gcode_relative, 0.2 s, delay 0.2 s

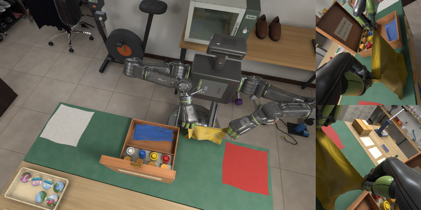R 384 -85 974, 10 5 -99, 87 48 11, 0, tips 19 49 124, 23 57 127, 7 49 126, -13 47 122, -27 49 109. L 367 122 968, 6 -10 -99, -48 87 -12, 0, tips 13 -49 122, 23 -51 126, 3 -46 124, -12 -47 122, -28 -48 110. Base. Camera 862 -153 1864, -53 -12 -84, -24 97 1

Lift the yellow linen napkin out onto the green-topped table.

T1 G91 G1 X12.7 Y0.2 Z-13.0 A-1.0 B-0.2 C0.8 S0.4
T2 G91 G1 X12.9 Y0.7 Z-13.5 A0.4 B0.1 C-4.4 S0.0
